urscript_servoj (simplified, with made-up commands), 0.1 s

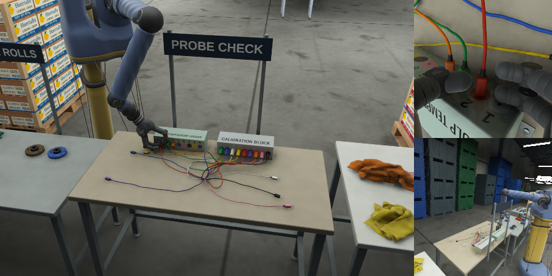R joints -23 99 -95 108 64 -21 -74, 80 -837 40, 52 -29 -80, -69 41 -60, 26, tips 0 -24 158, 15 23 160, -15 25 160. Torso joints 908. Base. Camera -353 -2430 1123, 34 77 -54, 91 -41 0
servoj([-0.4049, 1.7211, -1.6572, 1.8903, 1.1215, -0.3646, -1.2984])
rq_move(212)
set_thumb([0.000, -0.024, 0.158])
set_index([0.015, 0.023, 0.160])
set_middle([-0.015, 0.025, 0.160])
set_torso([0.908])
set_base([0.000, 0.000, 0.0000])

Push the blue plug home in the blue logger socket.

servoj([-0.4228, 1.7383, -1.6825, 1.9057, 1.1634, -0.3535, -1.3136])
rq_move(214)
set_index([0.015, 0.022, 0.160])
set_middle([-0.015, 0.023, 0.160])
set_base([0.000, 0.000, -0.0001])
